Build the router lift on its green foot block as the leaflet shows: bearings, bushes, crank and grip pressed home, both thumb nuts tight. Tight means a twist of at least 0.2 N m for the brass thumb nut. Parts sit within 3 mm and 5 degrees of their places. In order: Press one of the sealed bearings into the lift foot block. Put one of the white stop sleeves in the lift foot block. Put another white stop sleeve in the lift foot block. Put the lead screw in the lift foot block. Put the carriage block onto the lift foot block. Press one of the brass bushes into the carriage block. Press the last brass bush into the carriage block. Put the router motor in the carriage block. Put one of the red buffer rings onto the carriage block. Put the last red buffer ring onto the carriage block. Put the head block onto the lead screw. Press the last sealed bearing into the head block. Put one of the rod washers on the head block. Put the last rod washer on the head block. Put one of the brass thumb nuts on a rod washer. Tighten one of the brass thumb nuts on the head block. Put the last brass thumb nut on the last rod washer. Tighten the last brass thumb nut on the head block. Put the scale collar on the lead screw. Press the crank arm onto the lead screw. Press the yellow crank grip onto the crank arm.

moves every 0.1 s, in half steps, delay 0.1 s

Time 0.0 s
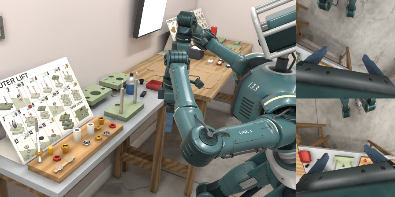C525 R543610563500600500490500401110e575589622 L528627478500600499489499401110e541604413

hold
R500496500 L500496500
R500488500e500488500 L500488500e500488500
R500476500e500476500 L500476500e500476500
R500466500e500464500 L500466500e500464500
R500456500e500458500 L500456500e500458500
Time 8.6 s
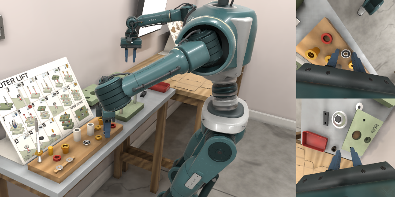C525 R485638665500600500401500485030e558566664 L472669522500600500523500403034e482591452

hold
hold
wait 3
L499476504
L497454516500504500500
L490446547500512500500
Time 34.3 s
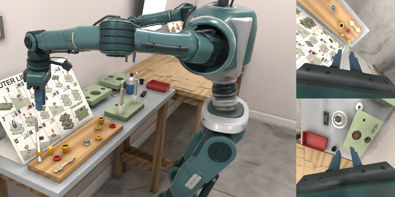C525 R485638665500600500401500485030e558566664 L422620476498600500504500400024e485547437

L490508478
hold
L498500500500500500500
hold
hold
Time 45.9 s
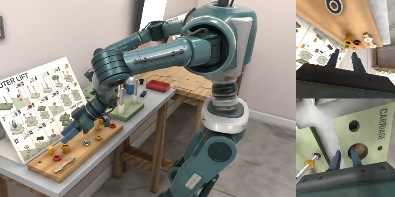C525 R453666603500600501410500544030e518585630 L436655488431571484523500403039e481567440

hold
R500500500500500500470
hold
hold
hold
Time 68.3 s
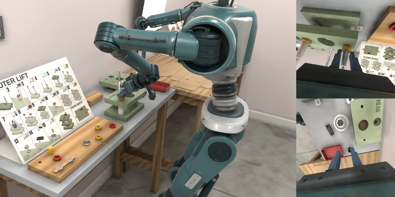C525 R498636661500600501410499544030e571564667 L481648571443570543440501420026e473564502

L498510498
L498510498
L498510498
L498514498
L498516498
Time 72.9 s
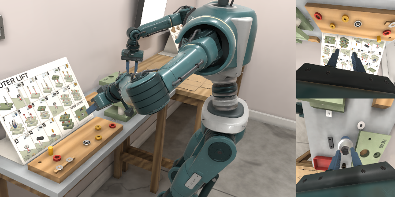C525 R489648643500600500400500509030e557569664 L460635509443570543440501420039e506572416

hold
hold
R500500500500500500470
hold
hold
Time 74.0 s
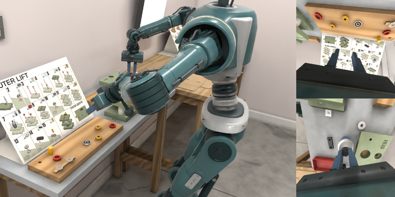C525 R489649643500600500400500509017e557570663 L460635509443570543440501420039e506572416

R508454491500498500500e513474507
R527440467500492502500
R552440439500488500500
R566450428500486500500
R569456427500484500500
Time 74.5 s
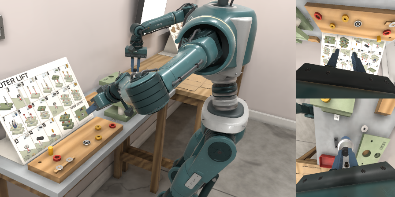C525 R495640636500600500400500504017e561565665 L460635509443570543440501420039e506572416

R571460423500484500500
R569460423500484500500
R566460420498482500500
R560460417498480500500
R545458411500474500500
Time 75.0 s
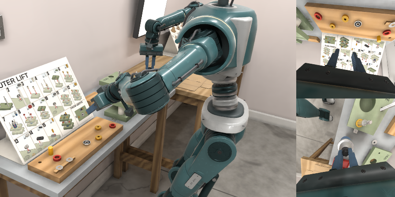C525 R513630616500600500401500489017e568563667 L460635509443570543440501420039e506572416

R524458405500470500500e424484482
R487464407498468500500e398484468
R454470419498466500500e392486459
R421478440500470502500e404492453
R403488463500476502500e423496457
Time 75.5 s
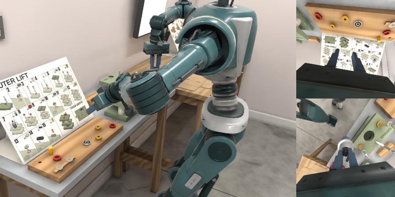C525 R515621593501600500407501462017e547561660 L460635509443570543440501420039e506572416

R397494476500480500500e435496458
R402494481500482502500e445498462
R425500486500486502500e460500469
R457508491500492502500e477502481
R482506496500496500500e489502492
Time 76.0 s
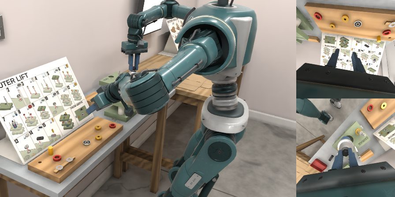C525 R491621586500600500416500446017e531560650 L460635509443570543440501420039e506572416

Re496500497
hold
hold
R500504500
R500512500
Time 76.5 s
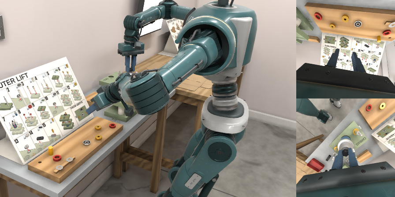C525 R489622585500600500417500444017e529561649 L460635509443570543440501420039e506572416

R500516500
R500512500
R502512498
R500516498
R500530500
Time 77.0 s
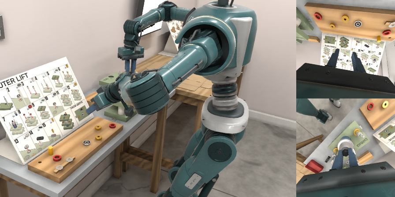C525 R489627585500600500417500444017e529563648 L460635509443570543440501420039e506572416

R500544500
R502546500
R500538500
R500528500
R500518500
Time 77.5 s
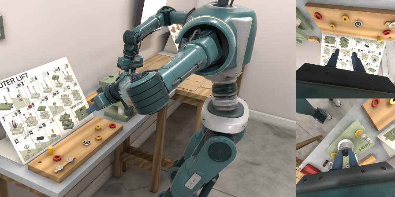C525 R488639585500600500417500444017e529569648 L460635509443570543440501420039e506572416

R502506498
hold
hold
R500496500
R500500500500500500515
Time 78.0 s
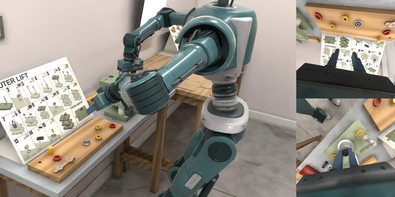C525 R489641585500600500417500444017e529571647 L460635509443570543440501420039e506572416

hold
hold
hold
R502498500 L502502502
R502478502 L505510513500508500500
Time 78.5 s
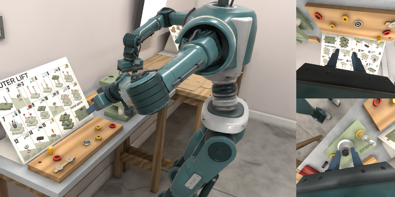C525 R489641585500600500417500444032e529571647 L460635509443570543440501420039e506572416

R499454504500504500500 L513522527500518500500
R499428514500510500500e511460515 L522534543500528500500
R502416527500518500500e522454523 L527544555498534500500
R498426549500526500500e533458529 L528546559498538500500
R494450566500534500503 L530548560498538500500
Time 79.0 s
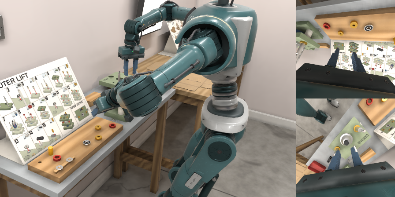C525 R489625589499600500412499453032e531563650 L465643519454571554424500435039e501576420

R487486581500536500500 L530546560500538500500
R485520589500536498500 L530548560500538500500e471532539
R485544591500536498500 L529546557500538500500
R485554591500536500500 L528544553500536500500
R485558589500536500500 L522532539498526502500
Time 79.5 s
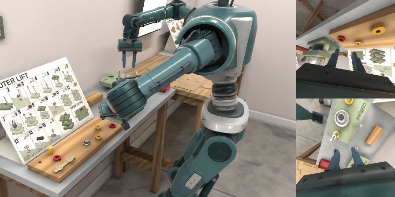C525 R485627612500600500401500484035e543562658 L473656535476571566406500465039e493584430

R486560587500536500500 L515522528498518502500
R488562585502534500500 L508512512500510500500
R488562585502534500500
R486562585500534500500
R486560585500534500500 L500500500
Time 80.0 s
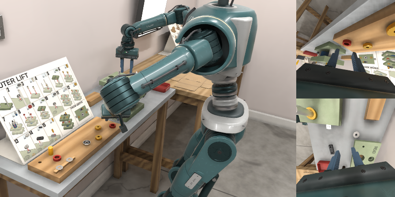C525 R482643635500600499401500517035e550568661 L475660540483571569403500477039e488585437

R487558581502534500500
R488554575502532502500
R492542560502524502500
R493528542500516500500
R496514518500508500500
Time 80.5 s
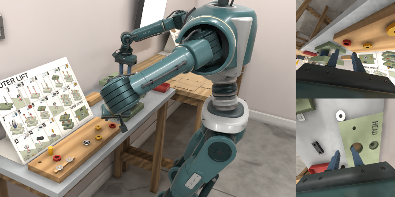C525 R479657654500600500410500543035e549575660 L475660540483571568403500476039e488585437

R499504504
R500500500
hold
L502502502
L501518504
L503534507500500498500
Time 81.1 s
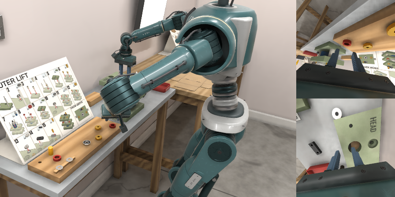C525 R479658656500600500411500545035e549576659 L476660540483571568403500476039e488585437

L503534505
L500526502
L500516500
hold
hold
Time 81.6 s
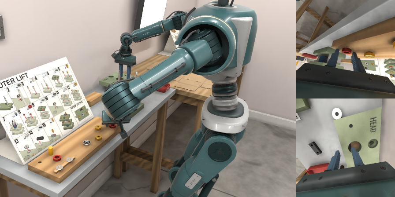C525 R479658656500600500411500545035e549575659 L476667541484571569403501476039e489590439

L500500498500500500461
hold
L500500500
hold
hold
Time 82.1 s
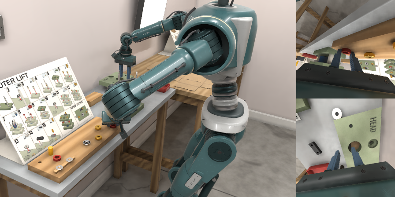C525 R479658656500600500411500545035e549575659 L476668541484571569403501476027e489590439

hold
L500478502
L505454507
L517436526500494500500
L531430545500490500500
L541428558500488500500
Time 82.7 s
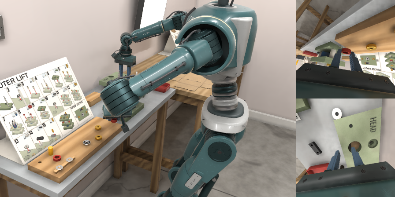C525 R479658656500600500411500545035e549575659 L477659543483571568403501475027e488587438

L544430564500486500500e480520549
L546430565500484500500e475520562
L543430566500484500500
L543432568500482500500
L538436571500480500500
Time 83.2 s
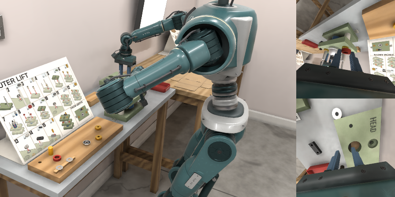C525 R479658656500600500411500545035e549575659 L489640559474571565407500462027e483592452

L533438578500476500500
L525442583500472500500
L518452590500470500500
L509464592500474500500
L500476596500480500500e507468622
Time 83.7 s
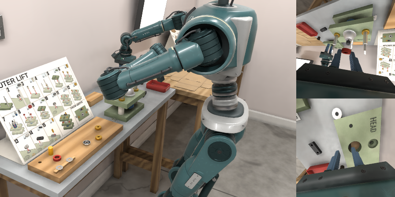C525 R479658656500600500411500545035e549575659 L497625580460571557419501442027e480597486

L495488591500484500500e501442604
L494502568502490502500e499442573
L496512540502496500500e498456540
Re500492500 L497510516500498500500
hold
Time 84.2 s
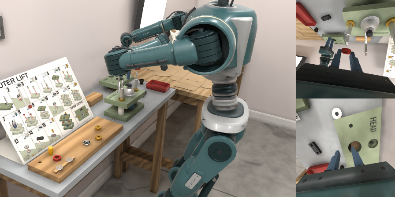C525 R479658656500600500411500545035e549576659 L496623600452571552427501432027e481586510

hold
hold
L498512500
L498524500
L498538500
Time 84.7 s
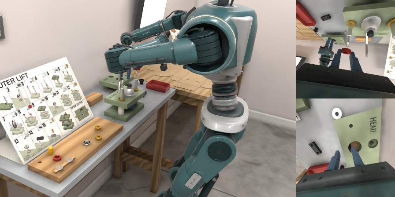C525 R479658656500600500411500545035e548575659 L496624601452571551427500431027e481585510

L500546500e502510498
L500540500e498500500
L500528502e498494502
L500524500
L500522500
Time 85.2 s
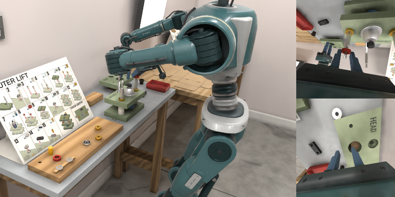C525 R479658656500600500411500545035e548575659 L496634601452571551427500431027e481586510

L500524500
L500532500
L500544500e504506503
L500550500e502498509
L498542500e503500507
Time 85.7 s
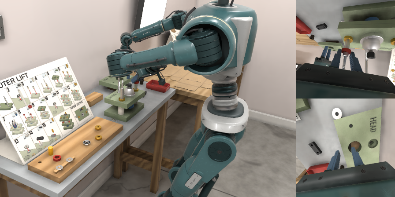C525 R479658656500600500411500545035e548575659 L496642601452571551427500431027e482589511

L498528500
L500514500
hold
hold
L500502500500500500514
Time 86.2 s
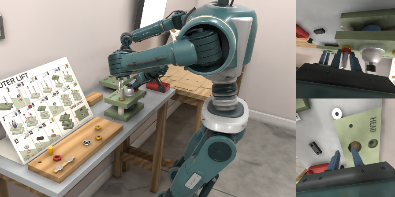C525 R479658656500600500411500545035e548575659 L496648601452571551427501431027e483589512

L500502500500500500511
hold
hold
L508492491
L521482478
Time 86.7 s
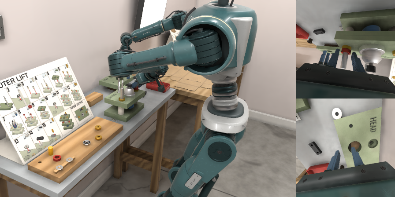C525 R479658656500600500411500545035e548575659 L496649601452571551427500431038e483590512

L536474456500496500500e488472499
L547472434500486500500e488462508
L542478417500476500500e492466511
L530488408500468500500e495468513
L502500402500462500500e492462509
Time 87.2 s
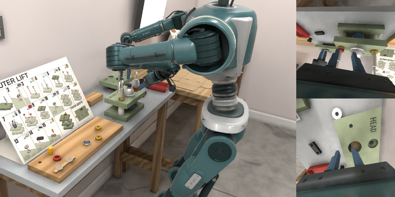C525 R479658656500600500411500545035e548575659 L506642584446571545436501423038e481583512

L470508402500460500500e486462491
L443514400500460500500e478470467
L433514400500462500500
L433516402500464502500
L433516402498462502500
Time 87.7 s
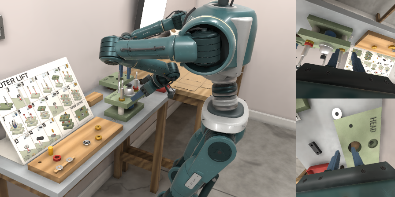C525 R479658656500600500411500545035e548575659 L495645558434571525466501406038e476576506

L435516402498462500500
L437514403500464500500
L437514401500464500500
L437514403500464500500
L437516403500464500500
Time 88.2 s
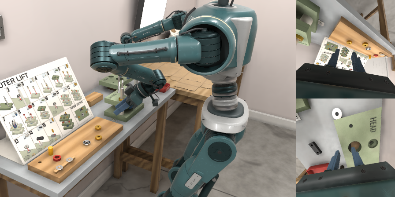C525 R479658656500600500411500545035e548575659 L477649532430571501499501400038e472575485

L439516403500464502500
L436514405500464500500e511498419
L434514406500464500500e516502413
L434516406500464500500
L431518408500466500500
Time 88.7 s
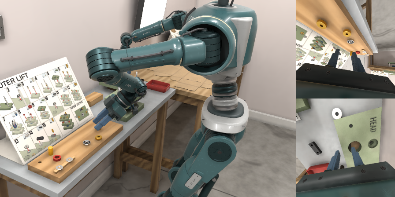C525 R479658656500600500411500545035e548575659 L460653507433571478532501405038e473573463

L430518416500468500500
L425518417500466500500
L425516421500468500500
L426516425500470500500
L437516438500474500500
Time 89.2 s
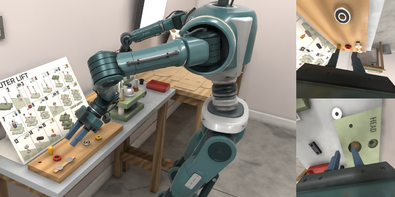C525 R479658656500600500411500545035e548575659 L440658485443571458559500419038e477572450

L455512454500482500500
L473506474500490500500
L488502489
hold
L500498500
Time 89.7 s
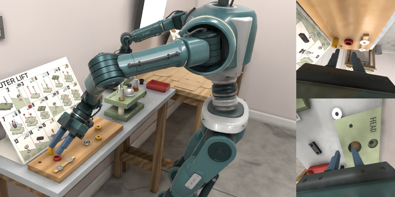C525 R479658656500600500411500545035e548575659 L432661476449571452569500427038e478573449

hold
L502510498500500502500
L504528499
L504538499
L502534498
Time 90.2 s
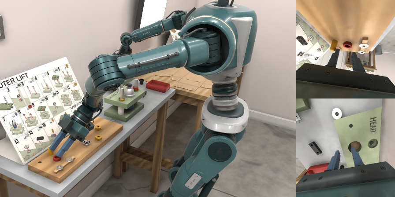C525 R479658656500600500411500545035e548575659 L432664476448570451569500427038e478574449

L502522500
hold
hold
L498500500500500500462
hold
